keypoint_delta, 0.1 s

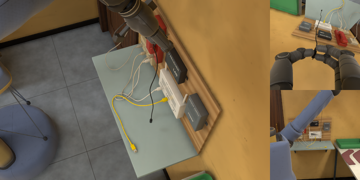R 74 652 576, 47 86 19, -52 9 85, 3, tips 0 -15 159, 15 12 159, -15 10 160. Base. Camera 1238, 0 85 53, 100 0 0

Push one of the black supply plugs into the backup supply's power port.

R500500500498500504502499496t500507496i500497498m500493497 B500500500
